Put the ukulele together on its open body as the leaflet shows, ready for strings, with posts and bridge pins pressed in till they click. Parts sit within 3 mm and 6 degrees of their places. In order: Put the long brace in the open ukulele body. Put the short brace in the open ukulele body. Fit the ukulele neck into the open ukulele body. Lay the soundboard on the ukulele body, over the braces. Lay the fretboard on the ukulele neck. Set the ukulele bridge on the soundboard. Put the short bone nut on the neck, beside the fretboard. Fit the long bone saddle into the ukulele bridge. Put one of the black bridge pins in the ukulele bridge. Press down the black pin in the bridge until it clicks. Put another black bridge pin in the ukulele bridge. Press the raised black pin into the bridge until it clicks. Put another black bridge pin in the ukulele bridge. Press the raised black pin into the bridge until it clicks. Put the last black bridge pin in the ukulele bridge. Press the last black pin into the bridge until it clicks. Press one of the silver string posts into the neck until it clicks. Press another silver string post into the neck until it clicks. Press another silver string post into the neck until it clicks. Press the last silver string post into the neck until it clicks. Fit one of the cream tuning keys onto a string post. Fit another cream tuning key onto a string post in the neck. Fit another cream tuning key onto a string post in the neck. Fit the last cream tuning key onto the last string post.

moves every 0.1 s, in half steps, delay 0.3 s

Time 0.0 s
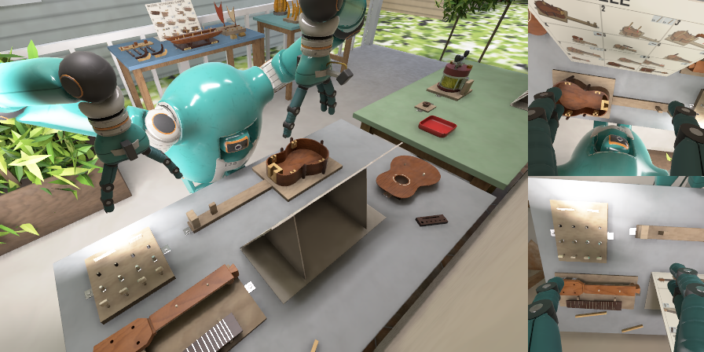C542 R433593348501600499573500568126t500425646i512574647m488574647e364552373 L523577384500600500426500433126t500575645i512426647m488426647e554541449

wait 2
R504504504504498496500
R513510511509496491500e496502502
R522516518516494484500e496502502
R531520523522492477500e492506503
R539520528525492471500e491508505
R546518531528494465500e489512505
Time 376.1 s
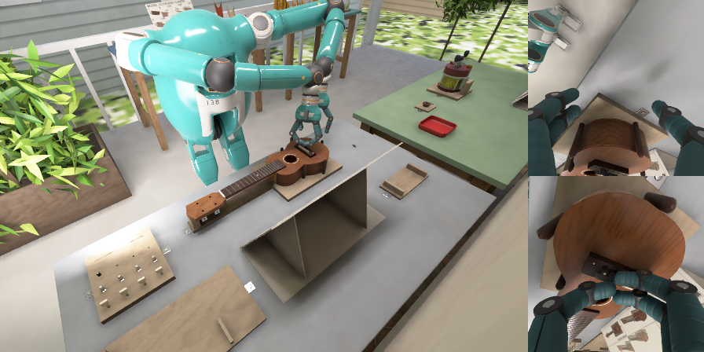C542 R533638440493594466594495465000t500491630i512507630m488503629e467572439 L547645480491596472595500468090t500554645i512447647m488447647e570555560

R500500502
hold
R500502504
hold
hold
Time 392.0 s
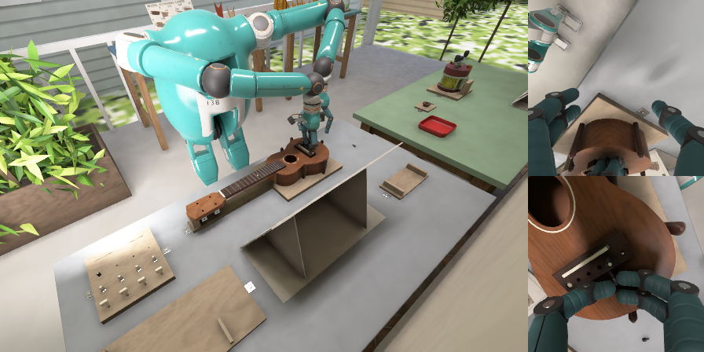C542 R540643446505600494487507599000t500491630i512508631m488507631e465574434 L547645480491596472595500468090t500554645i512447647m488447647e570555560

Rt500502499i500498499m500499500
hold
hold
R500490500
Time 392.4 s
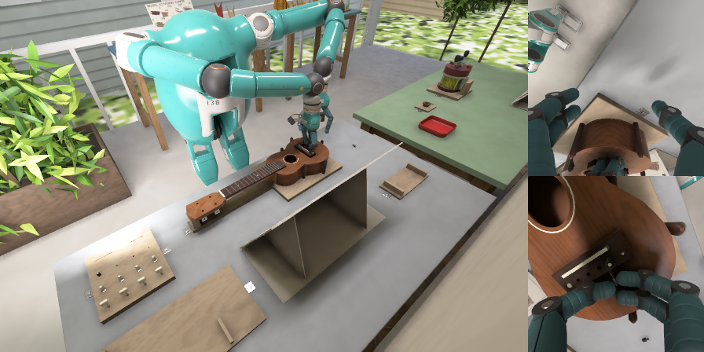C542 R540643446505600494487506599000t500491629i512509631m488507629e464574434 L547645480491596472595500468090t500554645i512447647m488447647e570555560

R496476498
R485464490500502496500
R471458477499504494500
R449458458499510488500
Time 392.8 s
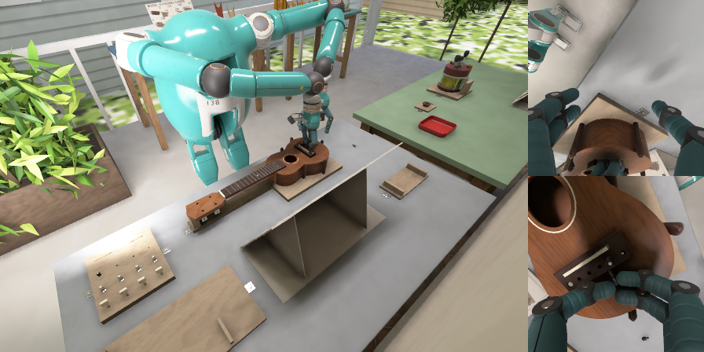C542 R539642446505600494487506599000t500491629i512509631m488506630e464574434 L547645480491596472595500468090t500554645i512447647m488447647e570555560

R427460444498514484500
R412468434498516480500e396476397
R405478428499516478500e382482405
R401486427500516480500i500497499
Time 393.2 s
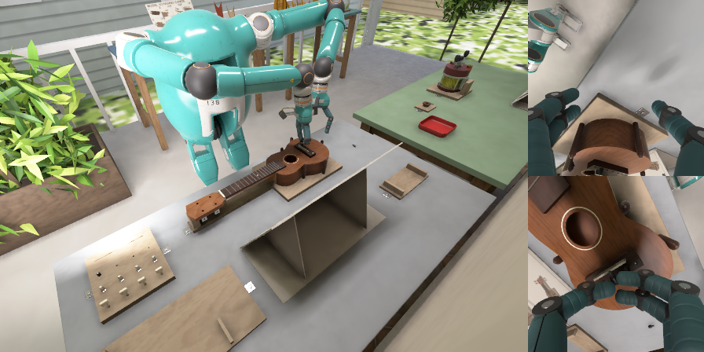C542 R531633439512599492493509599000t500491629i512509631m488506630e457569421 L547645480491596472595500468090t500554645i512447647m488447647e570555560

R401492427500516482500
R403492425500514482500
R403498425502512482500i500498499
R403502427502514482500
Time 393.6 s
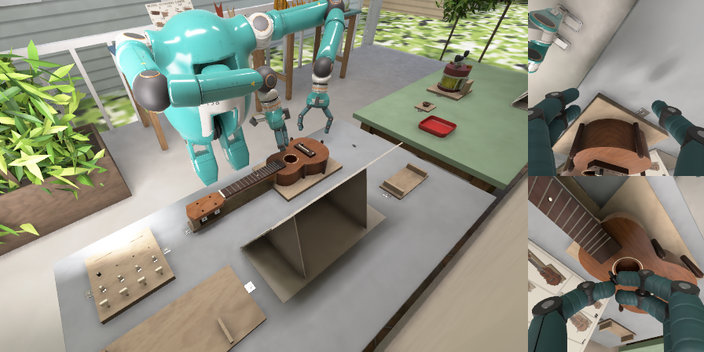C542 R510628424527596489507510599000t500491629i512509631m488506630e431565400 L547646480491596472595500468090t500554645i512447647m488447647e570555560

R403504427502514482500
R403506425502512482500
R403508425502512484500e359488518
R403510425504512481500
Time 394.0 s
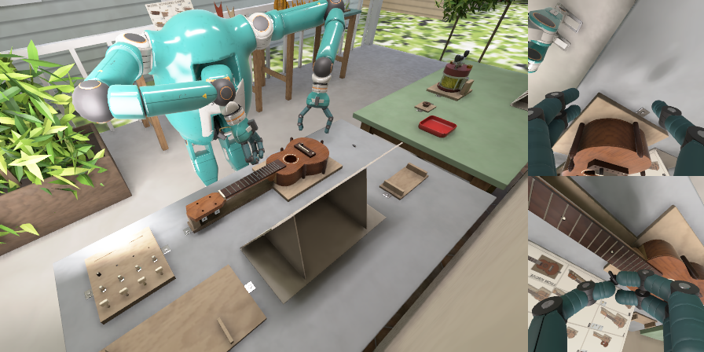C542 R489627407540591486519507598000t500491629i512509631m488506630e400566391 L547645480491596472595500468090t500554645i512447647m488447647e570555560

R403512425504512481500
R403516425504512481500
R405518424504512481500
R405522426504510479500
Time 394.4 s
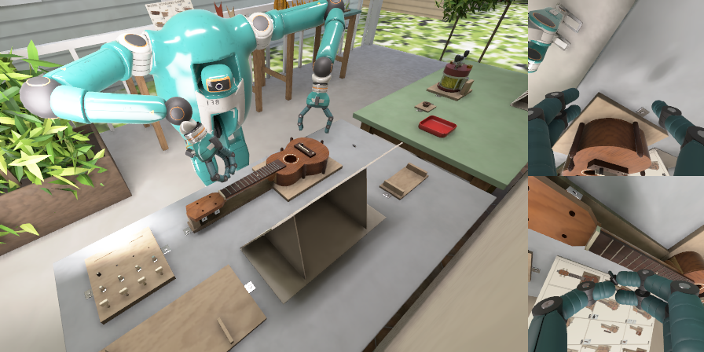C542 R468629390551585484529501596000t500491629i512509631m488506630e369565395 L547645480491596472595500468090t500554645i512447647m488447647e570555561

R407524428506510479500
R416526433506512481500
R427524442504510481500e459516531
R431526446504508483500e463532528
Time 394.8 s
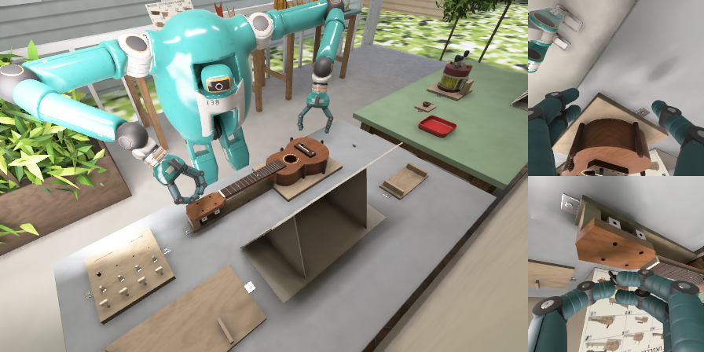C542 R447633374561577482536493593000t500491629i512509631m488506630e347561405 L547645480491596472595500468090t500554645i512447647m488447647e570555560

R429532446504508483500
R431534446504508481500
R438546453504508483500
R449548462504506485500e486582522
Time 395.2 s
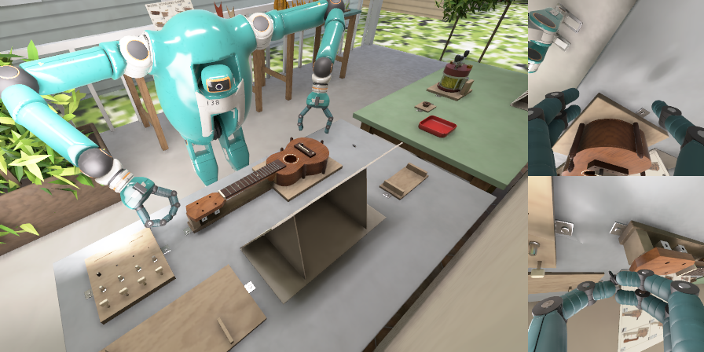C542 R431638361570569480541484590000t500491629i512509631m488506630e338563412 L547645480491596472595500468090t500554645i512447647m488447647e570555560

R465544474503504490500e492578521
R478536486501504494500e498558516
R491518493
hold
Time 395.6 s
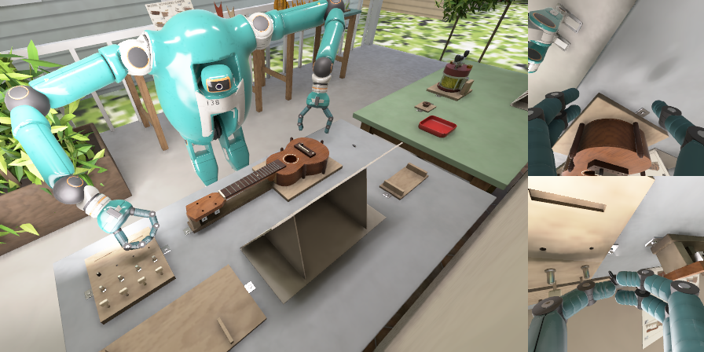C542 R418648351576561479543476587000t500491629i512509631m488506630e334578417 L547646480491596472595500468090t500554645i512447647m488447647e570555560

hold
hold
R502506500
R502510500500500502500e502514502
R502510502e502516502
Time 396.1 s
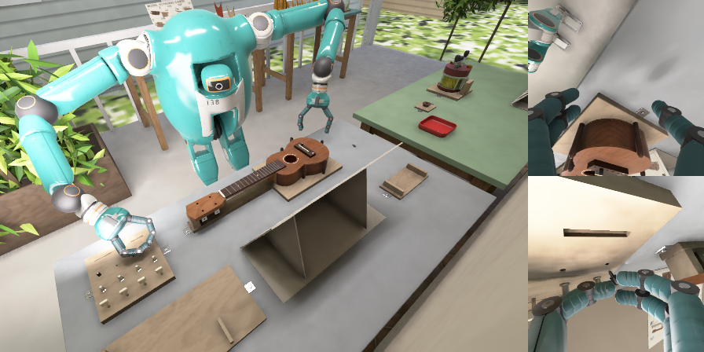C542 R416651349577560478544475586000t500491629i512509631m488506630e334586419 L547645480491596472595500468090t500554645i512447647m488447647e570555560

R502508502e500512504
R502504500
R500504498
hold
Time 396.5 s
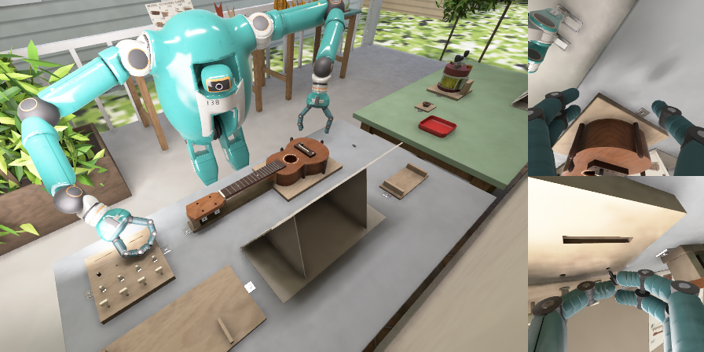C542 R417653349577560478544475586000t500491629i512509631m488506630e334588420 L547646480491596473595500468090t500554645i512447647m488447647e570555560

hold
hold
R500502502
R498502500
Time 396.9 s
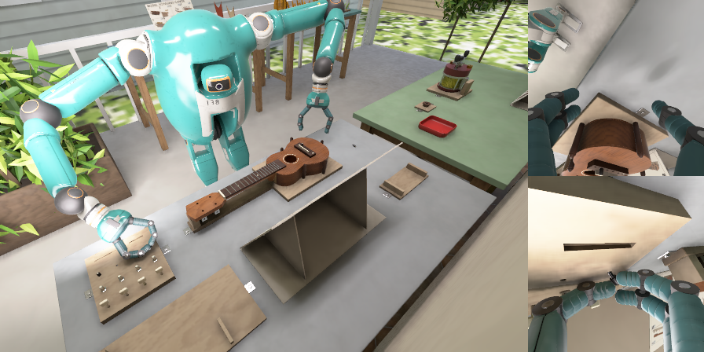C542 R417654349577560478544475586000t500491629i512509631m488506630e334589420 L547645480491596472595500468090t500554645i512447647m488447647e570555560

R498502500
R496500500
R496500500
R494498501
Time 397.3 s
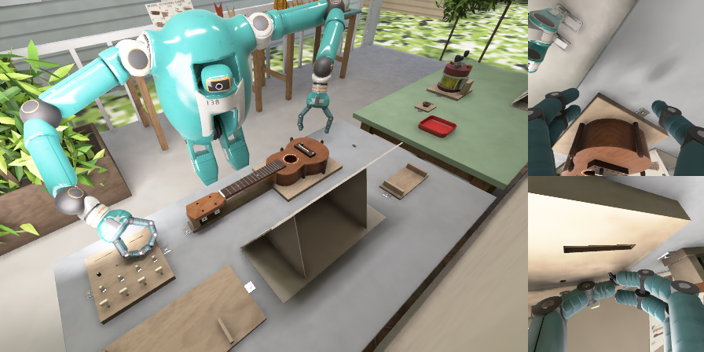C542 R417654349577560478544476586000t500491629i512509631m488506630e334589420 L547645480491596472595500468090t500554645i512447647m488447647e570555560

R494500501e497512508
R494502501
R494504501
R494502499498500500500
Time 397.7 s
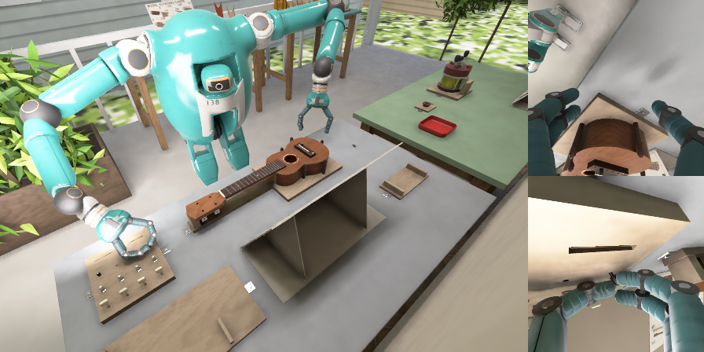C542 R416654349577560478544475586000t500491629i512509631m488506630e334589420 L547645480491596472595500468090t500554645i512447647m488447647e570555560

hold
Rt500501500i500497498
hold
Ri500496498
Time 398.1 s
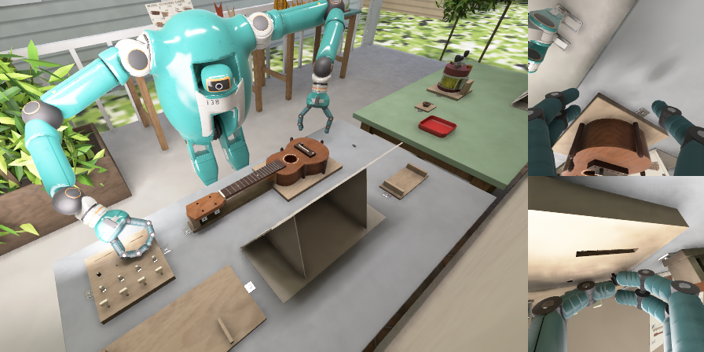C542 R415654349577560478544476586000t500491629i512509631m488506630e333591422 L547645480491596472595500468090t500554645i512447647m488447647e570555560

Rt500502499
Rm500499500
hold
R500502500i500495498
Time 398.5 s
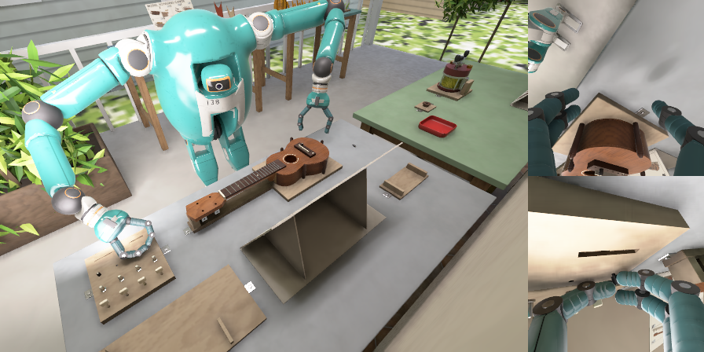C542 R415654349577560477544476586000t500491630i512509631m488506630e333591422 L547645480491596472595500468090t500554645i512447647m488447647e570555560

R500504500t500503499
hold
Rt500502499i500496498
Rt500500499i500499500
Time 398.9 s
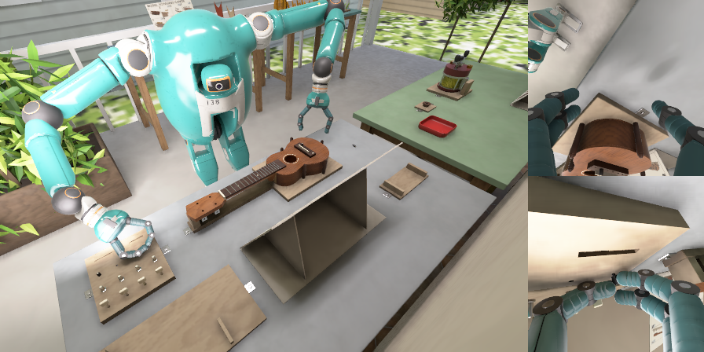C542 R415654349577560477544476586000t500491630i512509631m488505630e333591422 L547645480491596472595500468090t500554645i512447647m488447647e570555560

Rt500499500i500501500m500501500
Rt500497500i500502500m500503500
Rt500496500i500504500m500504500
Rt500495500i500505500m500505500
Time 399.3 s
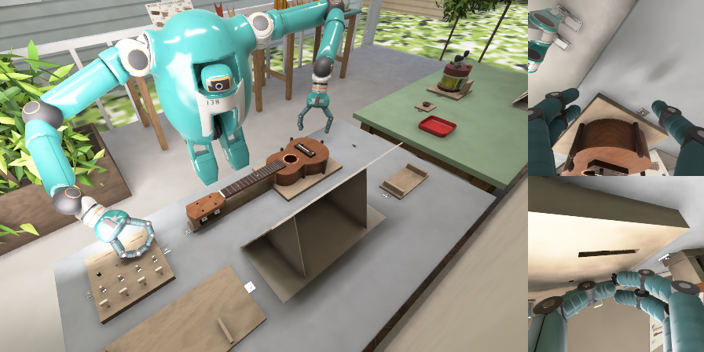C542 R415654349577560477544476586000t500491630i512509631m488505630e333591422 L547645480491596472595500468090t500554645i512447647m488447647e570555560

Ri500506501m500506501
Ri500506501m500505501
hold
Rm500502500
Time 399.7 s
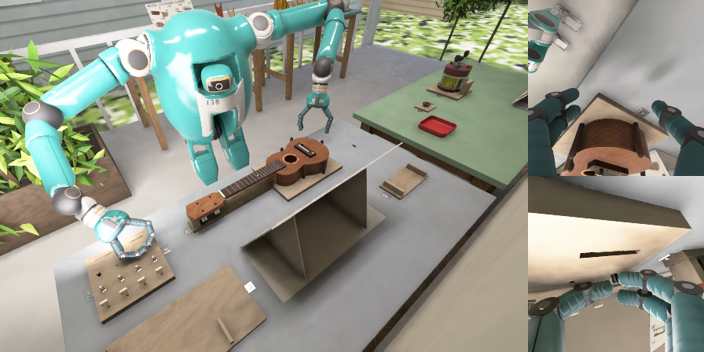C542 R415654349577560477544476586006t500487630i512511630m488509630e333591422 L547646480491596472595500468090t500554645i512447647m488447647e570555560

Ri500502501
Rt500499500i500499500
Ri500497500
hold
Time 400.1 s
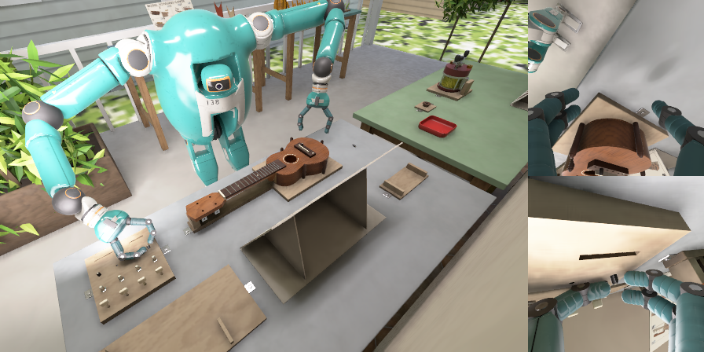C542 R415654349577560477544476586014t500485629i512517631m488514630e333591422 L547645480491596472595500468090t500554645i512447647m488447647e570555560

hold
R500488500
R500476500502500500500
R500478498507508507500
R502488500514518515500
R502494500520526520500
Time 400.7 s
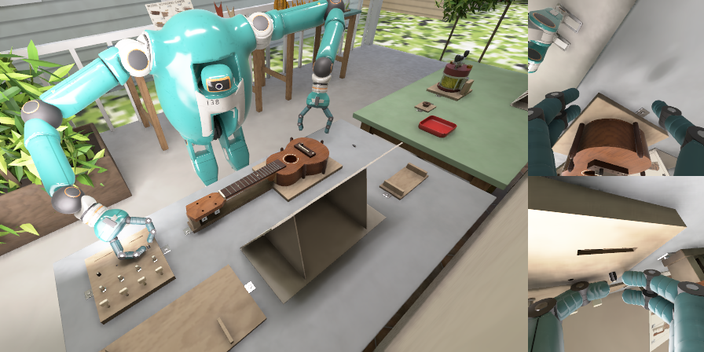C542 R415653350577560477544476586013t500484629i512514631m488514630e333590422 L547645480491596472595500468090t500554645i512447647m488447647e570555560

R502498500525532525500
R500498498523536528500
R498498498521536526500
R498498500521540526500
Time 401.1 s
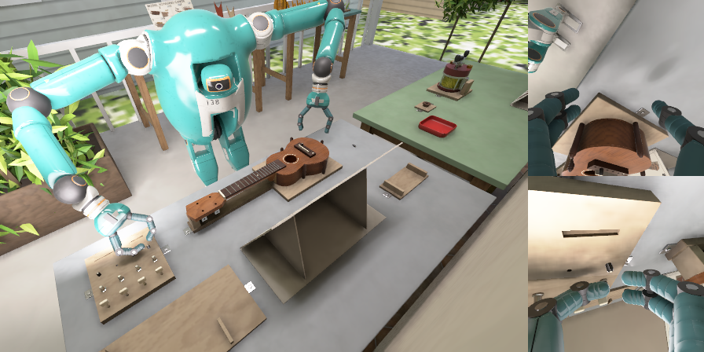C542 R415651349565572475560473575013t500484629i512514631m488514630e334579418 L547645480491596472595500468090t500554645i512447647m488447647e570555560

R500500500519546528500
R502500498518548530500
R502502496513548529500e541506469
R500502496509544527500
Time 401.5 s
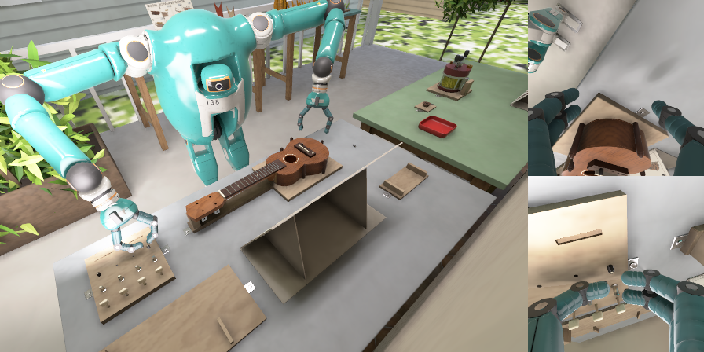C542 R414651349541587472583477550013t500484629i512514631m488514630e339569412 L547645480491596472595500468090t500554645i512447647m488447647e570555560

R500500498506538521500
R502502500504530518500
R502502500501520512500
R500502500501512506500
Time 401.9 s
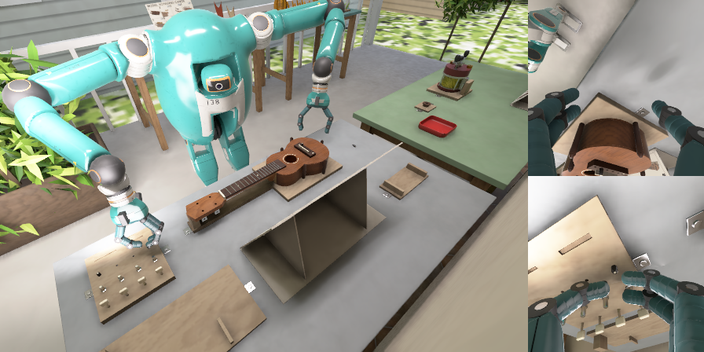C542 R413651348513595471598492517013t500484629i512514631m488514630e347570406 L547645480491596472595500468090t500554645i512447647m488447647e570555560

R498502500500504504500
hold
hold
R502512500
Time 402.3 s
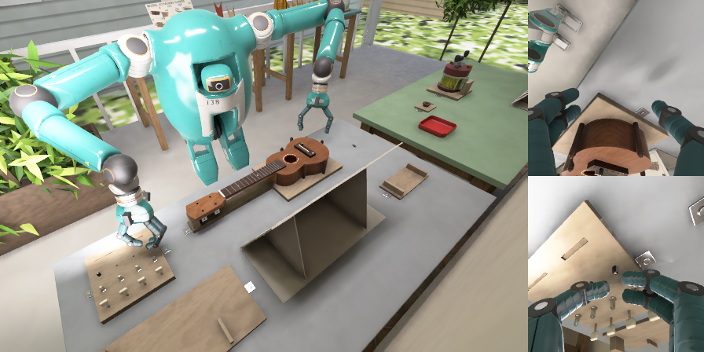C542 R413651348502596471600499504013t500484629i512514631m488514630e352572403 L547645480491596472595500468090t500554645i512447647m488447647e570555560

R502522500502500498500
R500522500
R500516500
R500510500
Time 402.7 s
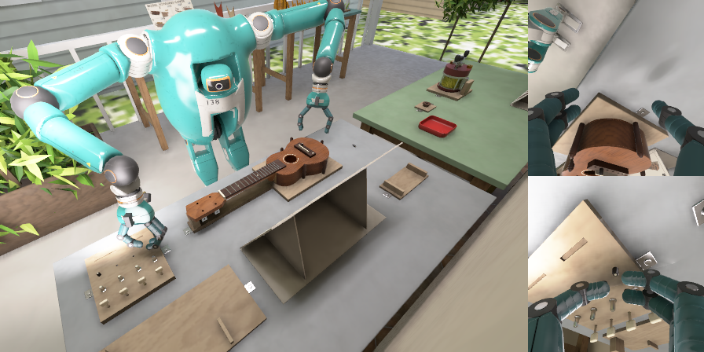C542 R413653348501596471600500504013t500484629i512514631m488514630e352572402 L547645480491596472595500468090t500554645i512447647m488447647e570555560

hold
hold
Rt500505500i500495500m500495500
hold
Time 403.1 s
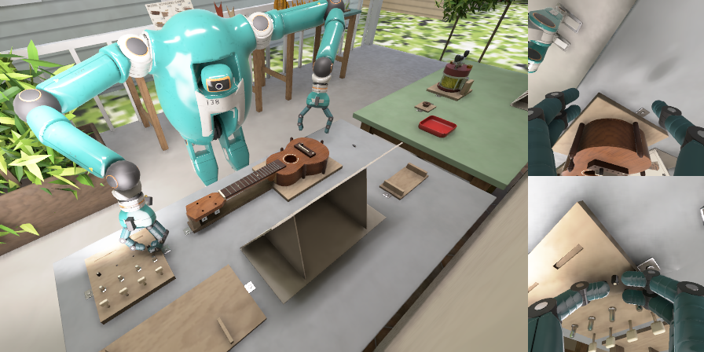C542 R413656348502596472600499504013t500484629i512514630m488514630e353574402 L547645480491596472595500468090t500554645i512447647m488447647e570555560

Rm500495500
Rt500504500i500496501m500495500
Ri500496501m500495500
Rt500499500i500500501m500500499
Rt500501498i500499499m500500499
